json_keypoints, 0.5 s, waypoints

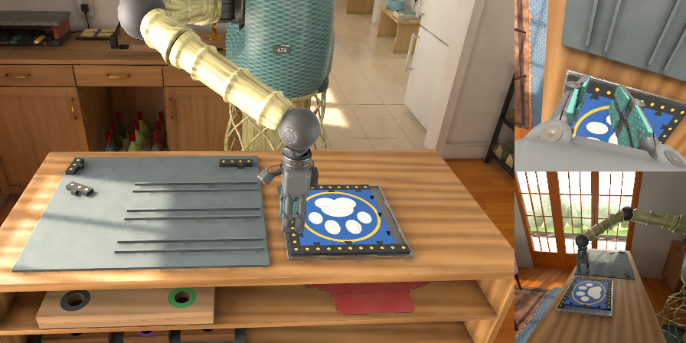R 835 27 68, 0 0 -100, -100 -7 0, 44. Base. Camera 1681 -41 725, -85 -2 -53, -3 100 2
{"arm": {"points": [834.3, 27.4, 188.0, 866.8, 29.8, 68.1, 802.9, 25.1, 67.8]}, "base": [0.0, 0.0, 0.000]}

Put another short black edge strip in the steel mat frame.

{"arm": {"points": [784.6, -162.0, 200.3, 816.9, -164.6, 80.4, 753.0, -159.4, 80.2]}, "base": [0.1, 0.0, 0.001]}
